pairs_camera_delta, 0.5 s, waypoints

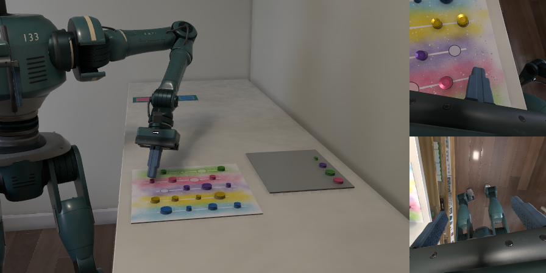R -445 -69 907, 0 95 33, -90 15 -42, 110. L -141 98 1188, -14 96 -26, -97 -8 24, 0. Base. Camera 510, 0 -95 -33

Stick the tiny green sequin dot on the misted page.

R: position x=+0 y=-1 z=+0 rotation rx=+0.0 ry=+0.0 rz=+0.0 | L: position x=+173 y=-43 z=+46 rotation rx=-0.2 ry=-31.2 rz=-11.0 grip=+26 | base forward=+0 left=+0 turn_left=+0.0
